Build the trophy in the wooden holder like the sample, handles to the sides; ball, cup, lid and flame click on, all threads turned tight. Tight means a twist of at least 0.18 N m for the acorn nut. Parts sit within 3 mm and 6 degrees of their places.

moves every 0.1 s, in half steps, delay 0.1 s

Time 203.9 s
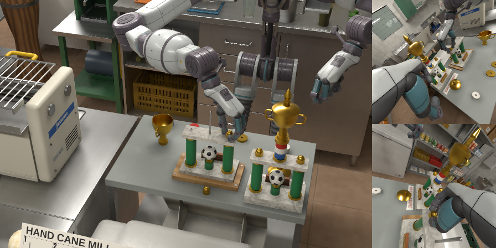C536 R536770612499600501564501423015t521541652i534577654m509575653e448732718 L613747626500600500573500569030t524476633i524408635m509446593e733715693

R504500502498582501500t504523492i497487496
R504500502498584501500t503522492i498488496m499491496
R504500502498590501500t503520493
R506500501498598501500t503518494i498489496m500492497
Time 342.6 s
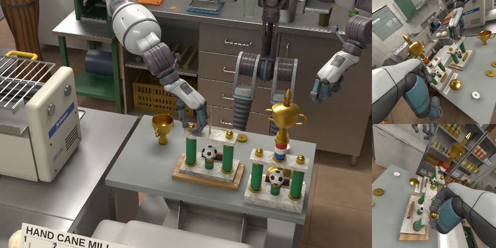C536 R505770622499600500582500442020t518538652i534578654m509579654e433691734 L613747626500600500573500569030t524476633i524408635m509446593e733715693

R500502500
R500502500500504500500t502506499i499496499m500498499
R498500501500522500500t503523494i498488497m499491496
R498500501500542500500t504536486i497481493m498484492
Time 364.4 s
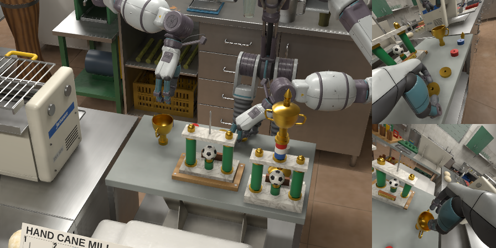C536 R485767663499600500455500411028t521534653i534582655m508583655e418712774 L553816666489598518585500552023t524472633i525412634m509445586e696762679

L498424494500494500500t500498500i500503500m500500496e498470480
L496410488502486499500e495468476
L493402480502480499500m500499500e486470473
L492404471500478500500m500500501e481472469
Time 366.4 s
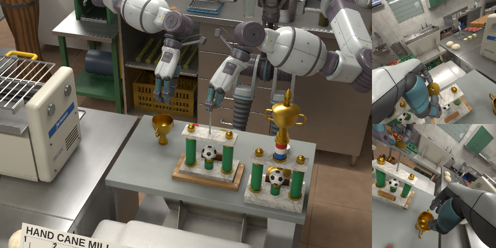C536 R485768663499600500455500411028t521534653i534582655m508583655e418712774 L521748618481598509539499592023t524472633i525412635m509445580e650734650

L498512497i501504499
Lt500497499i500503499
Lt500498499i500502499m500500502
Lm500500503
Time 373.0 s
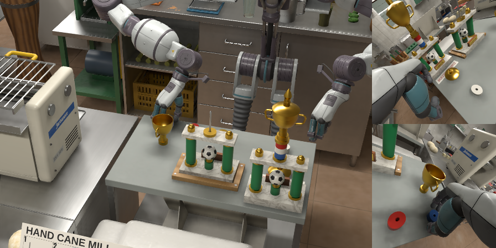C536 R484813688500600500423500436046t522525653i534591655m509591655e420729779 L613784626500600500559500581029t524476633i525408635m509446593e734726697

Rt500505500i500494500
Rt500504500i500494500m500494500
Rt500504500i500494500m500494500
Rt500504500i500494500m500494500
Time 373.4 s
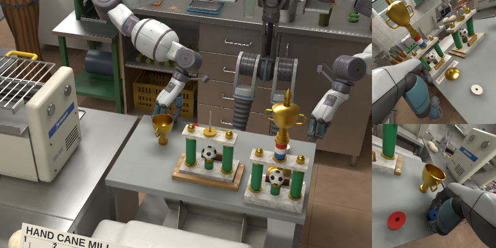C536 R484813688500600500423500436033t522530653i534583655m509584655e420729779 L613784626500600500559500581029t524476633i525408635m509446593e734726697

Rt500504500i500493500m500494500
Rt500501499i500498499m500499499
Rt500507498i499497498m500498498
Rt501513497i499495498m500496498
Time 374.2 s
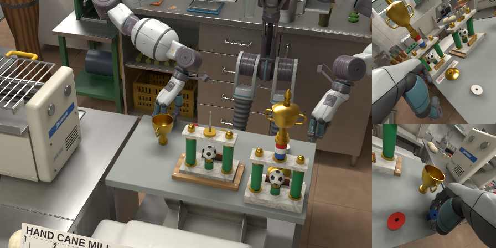C536 R484812688500600500423500436027t521533653i534580655m509580654e420729779 L613785626500600500559500581029t524476633i525408635m509446593e734726697

R497432500e492466506
R492412499e492462513
R486402498e493460517
R481398491e493458517
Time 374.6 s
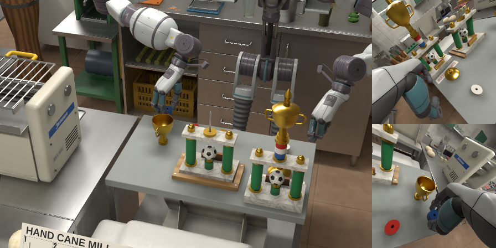C536 R483796688500600500423499436027t521533653i534580655m509580654e419723781 L613785626500600501559500581029t524476633i525408635m509446593e734726697

R481404487e494462509
R493414473500498500500
R512422458500492500500
R532430441503484500500
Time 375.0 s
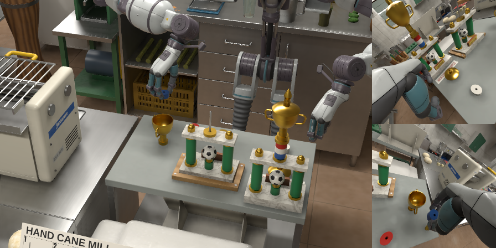C536 R481776684500600499424499435027t521533653i534580655m509580654e417715783 L613785627500600500559500581029t524476633i525408635m509446593e734726697

R544438430503478500500
R552442424500474500500e513486422
R552444424500474500500
R552446424500474500500
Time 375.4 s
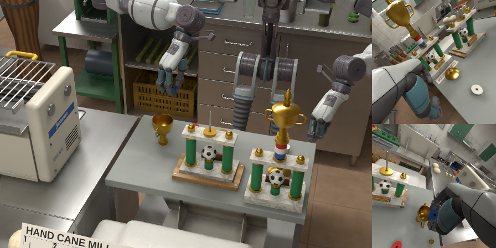C536 R490762669499600501436500423027t521533653i534580655m509580654e420713768 L613785626500600500559499581029t524476633i525408635m509446593e734726697

R553450423499474498500
R551452420497474500500
R550454418497474500500e528482429
R552456417499474498500e529480430
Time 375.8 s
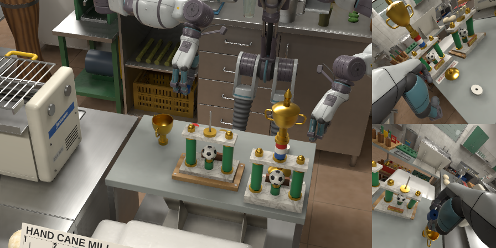C536 R501751652499600500452500412027t521533653i534580655m509580654e425710751 L613784626500600500559500581029t524476633i525408635m509446593e734726697

R552458417500474500500e532484431
R549464414500474500500e535488431
R548470412499476498500e537490435
R545480414497484500500e540494435
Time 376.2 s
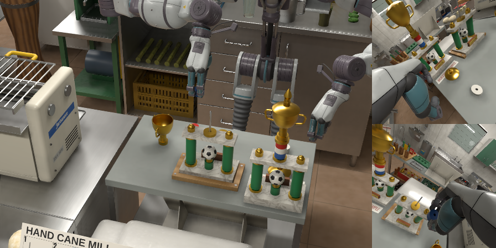C536 R513743633499600501470501405027t521533653i534580655m509580654e432706735 L613784626500600500559500581029t524476633i525408635m509446593e734726697

R541490422e541496437
R530510439
R518524460
R507524483
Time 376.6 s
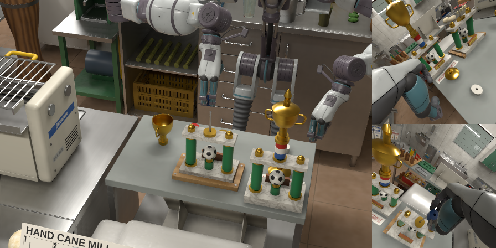C536 R521742618499600501475501403027t521533653i534580655m509580654e441705721 L614785626500600501559499581029t524476633i525408635m509446593e734727697

R499518496
hold
hold
hold
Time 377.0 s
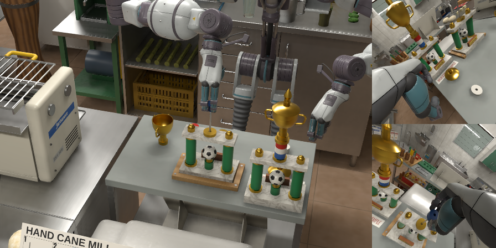C536 R521745617499600500474500403027t521533653i534580655m509580654e442707720 L613784627500600500559500581029t524476633i525408635m509446593e734726697

hold
hold
hold
hold
R499506498
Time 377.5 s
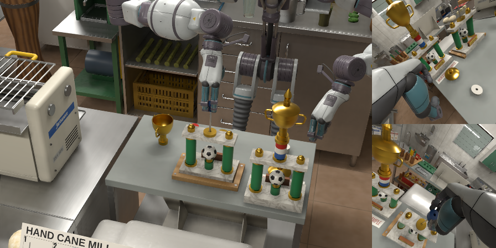C536 R521745617499600500474500403027t521533653i534580655m509580654e442707720 L613785626500600500559500581029t524476633i525408635m509446593e734726697

R498512497
R498518497t502514497
R499520498
R500528500
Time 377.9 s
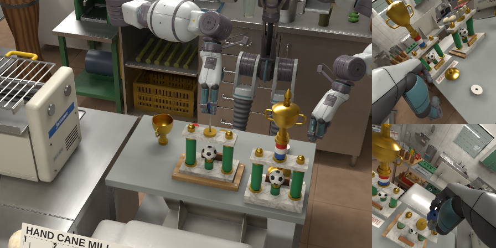C536 R521747616499600500474500403027t521533653i534580655m509580654e442709720 L613785626500600500559500581029t524476633i525408635m509446593e734726697

R498542501
R499558498e497524507
R499566498e497524507
R500562500
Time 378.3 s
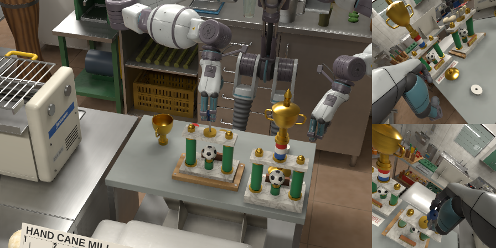C536 R521756616499600500474500403027t522533653i534580655m509579654e442713721 L613785627500600500559500581029t524476633i525408635m509446593e734726697

R500550500
R500530500
R500520500
R500510500
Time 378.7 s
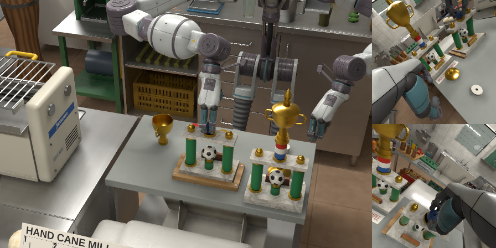C536 R521766616499600500474500403027t522533653i534579655m509579654e442717722 L613784626500600500559500581029t524476633i525408635m509446593e734726697

hold
hold
Rt501507498i499496499m500498499 L488512511501506502500i500501499
Rt500501500i500499500m500499500 L476524525503514505500t500498500i500503499m500500499
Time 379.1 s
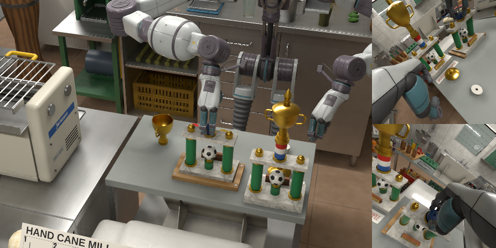C536 R521768617499600500474500403027t522533653i534579655m509579654e442718722 L613784626500600500559500581029t524476633i525408635m509446593e734726697

Rt500499500i500501500m500501500 L462538539507522510500t500499500i500501500m500500501
R500496500 L451546549510528510500t500499500i500501500m500499500
R500484500t500499500i500501500m500501500 L443554555511530512500i500499501m500500501
R499470498i500501500m500501500 L440556557513532511500
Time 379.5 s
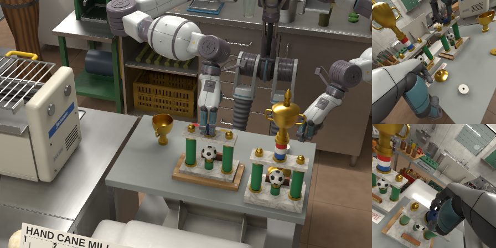C536 R521767617499600500474500403030t521531653i534581655m509581654e442718722 L606792634495600505570499571027t524475633i525410635m509446593e732730696

R493470500t500496500i500505500m500505500 L448550551513528511500
R485476503500498500500t500496500i500504500 L455540544511524509500
R461482508500496500500t500498500i500504500m500504500e478484528 L469530532509518506500
R440484516500494500500t500501500m500502500e466484546 L478520521505512504500
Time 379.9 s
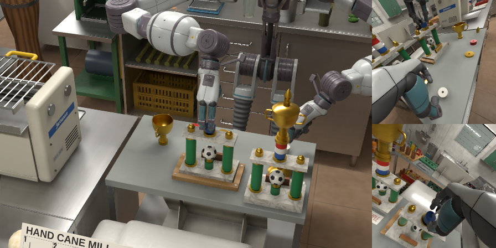C536 R519762617499600500475500403037t521527653i534585655m509585654e441716722 L594803646490598515584500555027t524475633i525409635m509446593e728737693

R421482527502490499500e454486567 L488508511
R411482541502488499500m500501500e448488583
R414478556499486498500e447486594
R426476569499486498500e451486601 L500500500
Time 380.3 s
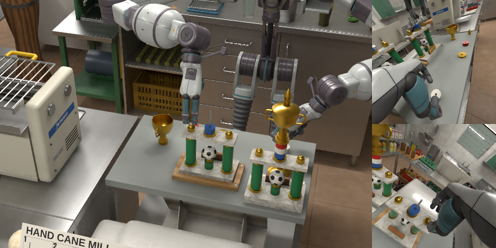C536 R503758622499600500481500402038t521528653i534587655m509587654e432712736 L591805649490598518586500550027t524475633i525409635m509446593e726739692

R440478582500486500500e457486602
R454476591500486500500
R467490599503486500500
R477500599503486500500
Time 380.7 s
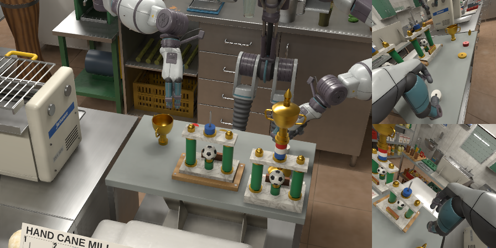C536 R490753639499600499492499400038t521528653i534587655m509587654e422709758 L591805649490598518586500550027t524475633i525409635m509446593e726739692

R484520592502488499500
R487540578502488499500
R489556554502490499500
R495560531502492499500
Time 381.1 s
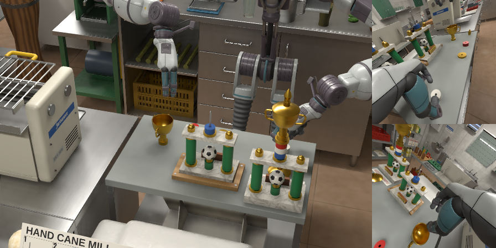C536 R486757659499600499502499400038t521528653i534587655m509587654e417709779 L591805649490598518586500550027t524475633i525409635m509446593e726739692

R498550514503492500500e499504516
R498534504
R500518500502498499500
hold
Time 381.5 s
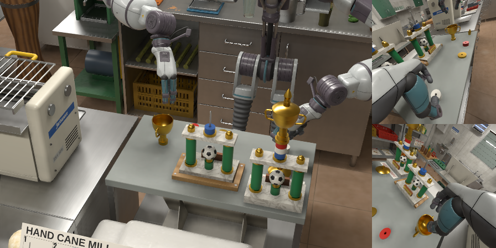C536 R485767663499600500507500400038t521528653i534587655m509587654e417711785 L591806649490598518586500550027t524475633i525409635m509446593e726739692

hold
hold
L499518498
L500536497e494506499
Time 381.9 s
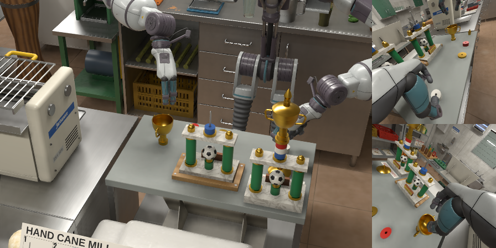C536 R485768663500600500507500400038t521528653i534587655m509587654e417711785 L591805649490598518586500550027t524475633i525409635m509446593e726739692

L500548497
L500548497
L500542503
L501526502
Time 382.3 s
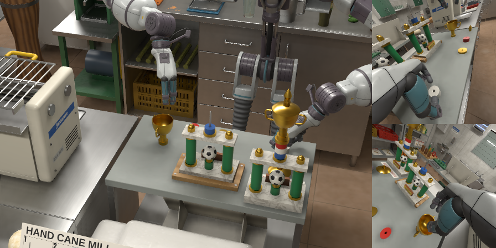C536 R485768663500600500507500400038t521528653i534587655m509587654e417711785 L591814648490598518586500550027t524475633i525409635m509446593e724742692

L500510500
L500504500
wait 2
Lt500496500i500504500
Lt500495500i500505500
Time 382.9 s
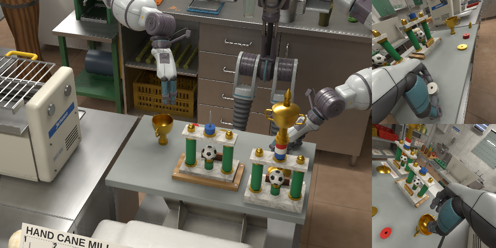C536 R485768663500600500507500400038t521528653i534587655m509587654e417711785 L591818648490598518586500550027t524475633i525409635m509446593e724743692

Li500505500
Lt500497500i501505500
Lt500498500i501505500
Lt500502500i500501500
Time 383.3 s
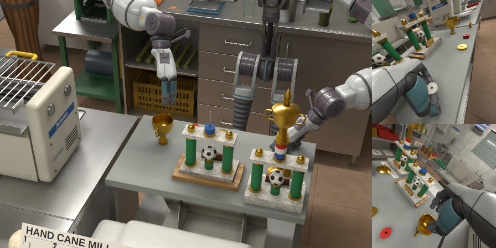C536 R485768663500600500507500400038t521528653i534587655m509587654e417711785 L591818648490598518586500550019t524470633i525415636m509446593e724743692

Lt500500499i500502498m500500498
Lt501496498i501504497m500501496
Lt501494498i501506498
Lm500500496
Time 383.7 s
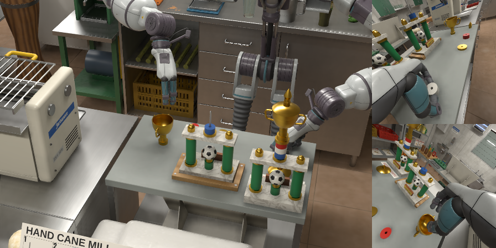C536 R485768663500600500507500400038t521528653i534587655m509587654e417711785 L591818648490598518586500550018t524470633i526417634m509446591e724743692

L500494500t500494499i501507499m500500496
L500482500m500500496
L496464498i501508498m500500496
L492446496500496500500m500500496
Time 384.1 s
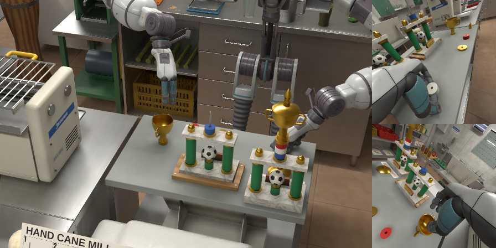C536 R485768663500600500507500400038t521528653i534587655m509587654e417711785 L591816648490598518586500550016t524468633i526417635m509446586e724743692

L484428487500492500500
L472414478500490500500m500500496
L460410474502490499500
L451410469502488499500e463488455
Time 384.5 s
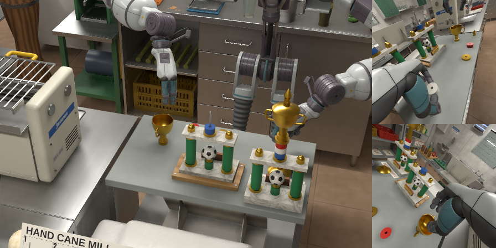C536 R485768663500600500507500400038t521528653i534587655m509587654e417711785 L588801646489598517584500555016t524468633i526417636m509446582e723740690

L445414468500488500500m500498499e457488450
L442416467500488500500
L438422468500488500500
L434422466498488501500
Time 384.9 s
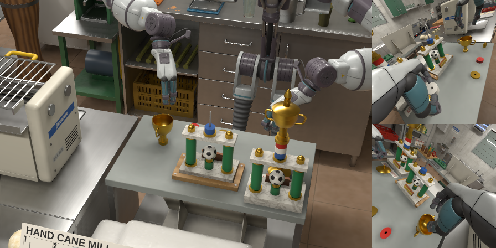C536 R485768663500600500507501400038t521528653i534587655m509587654e417711785 L576783639487598517579499562017t524468633i526417636m509445579e714738679

L431426468498490501500
L428428470499490498500
L424432468499488498500
L419438469500488500500e416478447
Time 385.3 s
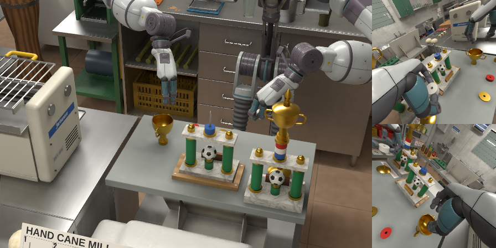C536 R485768663500600500507500400038t521528653i534587655m509587654e417711785 L561766632486598516573500568017t524468633i526417636m509444579e699737667

L418442470498488501500
L415446470497488500500
L412456469497488500500
L408464467498490501500
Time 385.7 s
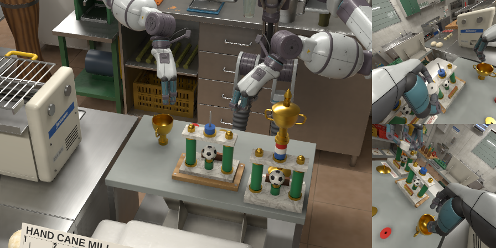C536 R485768663500600500507500400038t521528653i534587655m509587654e417711785 L544753625485598515567499574017t524468633i526417636m509444579e679732656

L411476468498490501500
L423490471498490501500e422486479
L439502477498492501500
L460508482498494501500
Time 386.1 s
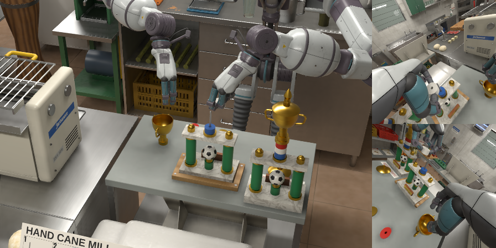C536 R485768663500600500507500400038t521528653i534587655m509587654e417711785 L525748619484598514561499579017t524468633i526417636m509444579e660729650

L479510491
hold
hold
hold
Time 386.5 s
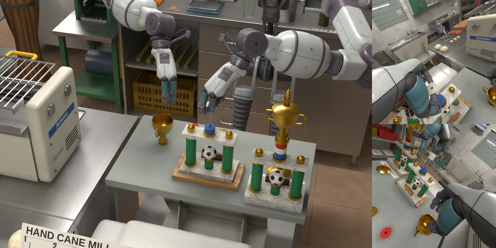C536 R485768663500600500507500400038t521528653i534587655m509587654e417711785 L519749616483598513559499581017t524468633i526417636m509444579e654729649

L500500500
hold
hold
hold
L500508500
